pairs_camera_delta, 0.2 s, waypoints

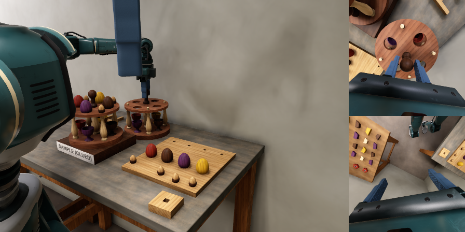R -47 -67 303, 1 94 33, -13 -33 94, 110. L -125 -97 1244, 0 94 33, 18 -33 93, 40. Base. Camera 492, -1 -94 -33

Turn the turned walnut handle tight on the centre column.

L: position x=+0 y=+0 z=+0 grip=-18
